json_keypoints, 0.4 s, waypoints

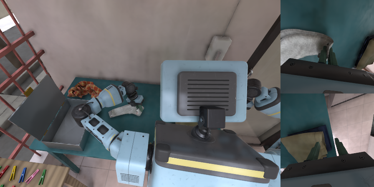R 428 -264 903, 0 1 -100, 2 -100 -1, 49. L 472 270 761, -12 -41 -90, -26 -87 43, 7. Base. Camera -107 202 1569, 67 8 -74, 14 -99 2
{"right": {"points": [427.7, -264.2, 1023.1, 427.7, -229.0, 903.3, 428.8, -298.1, 902.9]}, "left": {"points": [486.8, 319.2, 869.3, 468.3, 258.7, 766.4, 475.4, 281.8, 755.0]}, "base": [0.0, 0.0, 0.000]}

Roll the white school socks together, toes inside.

{"right": {"points": [428.0, -264.1, 1023.0, 428.0, -229.0, 903.2, 429.1, -298.1, 902.9]}, "left": {"points": [497.1, 353.0, 854.1, 472.6, 271.1, 768.9, 478.5, 290.1, 752.8]}, "base": [-0.2, 0.2, 0.000]}
